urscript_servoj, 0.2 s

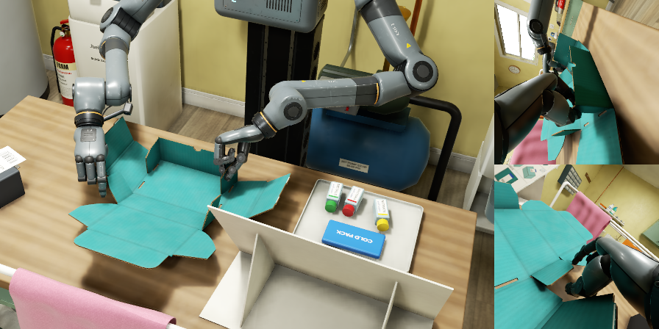R joints 23 39 -30 93 40 -37 7, 675 -184 51, 29 16 -94, 84 43 33, 25, tips 17 18 124, 26 75 125, 6 44 75, -13 40 67. L joints 17 49 -47 121 33 -38 -25, 529 65 55, 55 -3 -84, -17 97 -14, 0, tips 11 -39 122, 24 -48 123, 6 -45 63, -14 -43 56. Torso joints 655. Base. Camera 1553 476 1001, -73 -25 -64, -35 93 3
servoj([0.3939, 0.6766, -0.5202, 1.6236, 0.6912, -0.6485, 0.1182]) # right
rq_move(188) # right
set_thumb([0.017, 0.018, 0.124]) # right
set_index([0.026, 0.075, 0.125]) # right
set_middle([0.006, 0.044, 0.075]) # right
set_ring([-0.013, 0.040, 0.067]) # right
servoj([0.2981, 0.8552, -0.8148, 2.1090, 0.5678, -0.6663, -0.4355]) # left
rq_move(255) # left
set_thumb([0.011, -0.039, 0.122]) # left
set_index([0.024, -0.048, 0.123]) # left
set_middle([0.006, -0.045, 0.063]) # left
set_ring([-0.014, -0.043, 0.056]) # left
set_torso([0.655])
set_base([0.000, 0.000, 0.0000])

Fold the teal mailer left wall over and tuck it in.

servoj([0.3905, 0.6398, -0.5248, 1.6478, 0.6193, -0.6791, 0.1666]) # right
rq_move(187) # right
set_thumb([0.017, 0.017, 0.123]) # right
set_index([0.027, 0.075, 0.125]) # right
servoj([0.3059, 0.8484, -0.8280, 2.0774, 0.5801, -0.6574, -0.4496]) # left
set_thumb([0.020, -0.065, 0.111]) # left
set_index([0.022, -0.025, 0.110]) # left
set_base([0.000, 0.000, 0.0003])
